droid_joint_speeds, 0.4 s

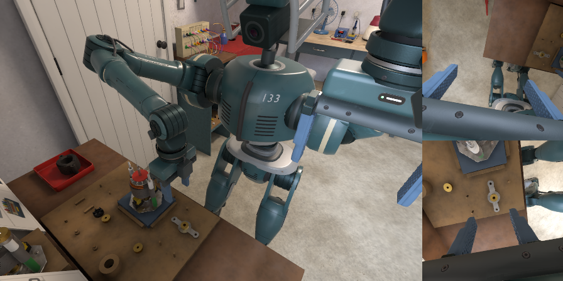R joints 117 25 -107 112 -69 77 -8, 374 -55 188, 0 0 -100, -100 1 0, 55. L joints 156 43 -123 89 -45 108 -140, 380 258 448, 0 0 -100, 0 -100 0, 110. Torso joints 378. Base. Camera 635 229 640, -65 -45 -61, -58 82 1

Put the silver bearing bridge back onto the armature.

[-0.37, -0.16, -0.33, 0.01, -0.48, -0.41, 0.20, 0.50, 0.00, 0.01, 0.00, 0.01, 0.00, 0.00, 0.00, 0.00, 0.002, 0.000, 0.000, 0.000]
